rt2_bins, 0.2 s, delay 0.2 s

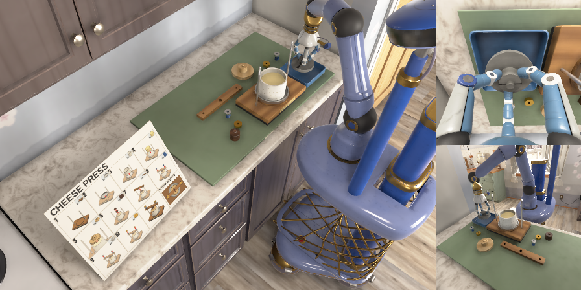R 434 -219 93, 1 1 -100, 51 86 1, 33, tips 0 -21 146, 23 13 145, -23 13 145. Base. Camera -229 1039 1231, 43 -45 -78, -74 -68 -1

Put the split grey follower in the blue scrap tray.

0 127 128 114 128 128 128 222 128 128 128 128 128 128 128 128 128 128 128 128
